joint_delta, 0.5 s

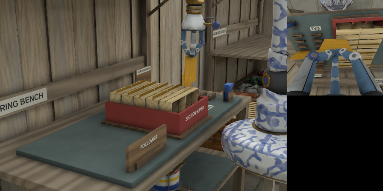R joints 45 -9 37 109 5 76 -66, 390 -22 1125, 5 -2 -100, 55 83 1, 0, tips 0 -8 145, 6 3 146, -8 4 146. Torso joints 506. Base. Camera -204 1318 1373, 50 -82 -27, -86 -51 -1

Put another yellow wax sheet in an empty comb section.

R461502658477529505696501t500507496i490496494m512494493 B500500500
